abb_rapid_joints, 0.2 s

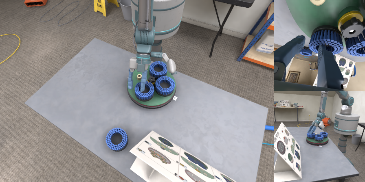R joints -23 54 119 0 -28 4, 563 226 88, 52 22 -83, -34 94 4, 43. Torso joints 292. Base. Camera 871 437 694, -41 -31 -86, -54 84 -5
MoveAbsJ [-23.0,54.5,118.9,0.2,-27.8,3.7], vmax, fine, tool0;
g_MoveTo 43.3;
Set_torso [292.1];
Set_base [0.0,0.0,0.0];

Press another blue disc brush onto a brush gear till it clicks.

MoveAbsJ [-23.1,54.5,118.9,0.2,-27.9,3.7], vmax, fine, tool0;
g_MoveTo 42.8;
